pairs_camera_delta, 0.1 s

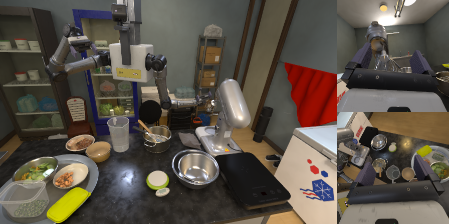R -440 -316 871, 58 76 -28, -75 36 -56, 94. L 297 -136 1356, -2 -27 -96, -96 29 -6, 94. Base. Camera 1569, 4 -89 -45

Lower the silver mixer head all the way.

R: position x=+0 y=+0 z=+0 | L: position x=-15 y=-20 z=-28 rotation rx=+7.4 ry=+3.8 rz=-5.5
